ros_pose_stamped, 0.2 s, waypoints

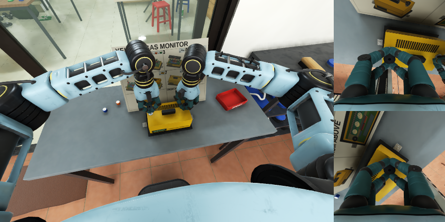R 434 -157 105, 0 0 -100, -82 -57 0, 0, tips 19 -4 131, 19 7 131, -19 5 130, -19 -5 131. L 433 -2 131, 0 0 -100, 14 -99 0, 0, tips 19 6 130, 19 -5 131, -19 -5 131, -19 6 131. Base. Head -11 56. Camera 124 -14 551, 55 -11 -83, -19 -98 0
right_pose: {position: {x: 0.4336, y: -0.1571, z: 0.1053}, orientation: {x: 0.887, y: -0.461, z: 0.000, w: 0.001}}
right_gripper: {position: 0.0000}
right_thumb: {thumb_x: 0.0189, thumb_y: -0.0041, thumb_z: 0.1308}
right_index: {index_x: 0.0186, index_y: 0.0068, index_z: 0.1312}
right_middle: {middle_x: -0.0186, middle_y: 0.0054, middle_z: 0.1303}
right_ring: {ring_x: -0.0186, ring_y: -0.0055, ring_z: 0.1314}
left_pose: {position: {x: 0.4332, y: -0.0018, z: 0.1314}, orientation: {x: -0.998, y: -0.070, z: 0.000, w: 0.002}}
left_gripper: {position: 0.0000}
left_thumb: {thumb_x: 0.0189, thumb_y: 0.0055, thumb_z: 0.1304}
left_index: {index_x: 0.0186, index_y: -0.0054, index_z: 0.1310}
left_middle: {middle_x: -0.0186, middle_y: -0.0052, middle_z: 0.1313}
left_ring: {ring_x: -0.0186, ring_y: 0.0057, ring_z: 0.1306}
base: {forward: 0.0000, left: 0.0000, turn_left: 0.000}
head: {pan: -0.191, tilt: 0.978}

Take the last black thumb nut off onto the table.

right_pose: {position: {x: 0.4333, y: -0.1569, z: 0.1057}, orientation: {x: 0.937, y: -0.350, z: -0.001, w: 0.001}}
right_thumb: {thumb_x: 0.0186, thumb_y: 0.0064, thumb_z: 0.1256}
right_index: {index_x: 0.0186, index_y: -0.0094, index_z: 0.1228}
right_middle: {middle_x: -0.0186, middle_y: -0.0087, middle_z: 0.1224}
right_ring: {ring_x: -0.0186, ring_y: 0.0120, ring_z: 0.1220}
left_pose: {position: {x: 0.4323, y: -0.0022, z: 0.1309}, orientation: {x: -1.000, y: -0.008, z: 0.001, w: 0.002}}
left_thumb: {thumb_x: 0.0187, thumb_y: -0.0036, thumb_z: 0.1261}
left_index: {index_x: 0.0186, index_y: 0.0105, index_z: 0.1230}
left_middle: {middle_x: -0.0186, middle_y: 0.0110, middle_z: 0.1224}
left_ring: {ring_x: -0.0186, ring_y: -0.0092, ring_z: 0.1228}
base: {forward: 0.0000, left: -0.0001, turn_left: 0.000}
